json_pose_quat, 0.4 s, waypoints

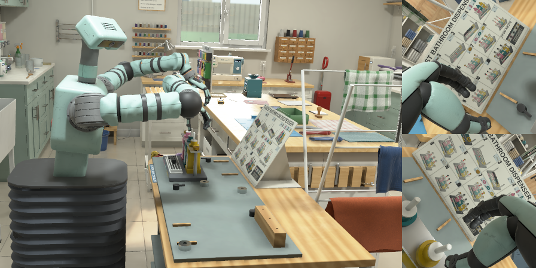R 459 94 214, 5 -5 -100, 98 21 4, 52, tips 12 7 104, 20 71 105, 6 72 105. L 500 317 274, 1 -1 -100, -94 34 -1, 41, tips 13 -13 104, 20 -66 106, 6 -66 105. Base. Camera 156 -1682 631, 17 96 -24, 99 -17 5
{"right": {"position": [0.459, 0.094, 0.214], "rotation": [0.036, 0.630, 0.775, -0.004], "gripper": 0.052, "thumb": [0.012, 0.007, 0.104], "index": [0.020, 0.071, 0.105], "middle": [0.006, 0.072, 0.105]}, "left": {"position": [0.500, 0.317, 0.274], "rotation": [0.001, -0.574, 0.819, -0.004], "gripper": 0.041, "thumb": [0.013, -0.013, 0.104], "index": [0.020, -0.066, 0.106], "middle": [0.006, -0.066, 0.105]}, "base": [0.000, 0.000, 0.000]}

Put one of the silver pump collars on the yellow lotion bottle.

{"right": {"position": [0.471, 0.002, 0.122], "rotation": [0.008, 0.528, 0.849, -0.004], "index": [0.020, 0.072, 0.105], "middle": [0.005, 0.072, 0.105]}}
